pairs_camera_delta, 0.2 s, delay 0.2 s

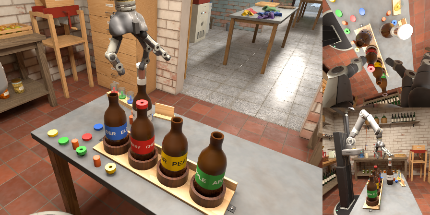R -99 -137 752, 3 84 55, 83 -32 45, 53, tips 0 -39 176, 30 125 157, 0 37 178, -30 125 157. Camera 612, 3 -85 -52

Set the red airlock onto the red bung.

position x=-39 y=-53 z=+77 rotation rx=+0.0 ry=-0.2 rz=+0.1 grip=+1 thumb thumb_x=+0 thumb_y=+0 thumb_z=+0 index index_x=+0 index_y=+0 index_z=+0 middle middle_x=+0 middle_y=+0 middle_z=+0 ring ring_x=+0 ring_y=+0 ring_z=+0
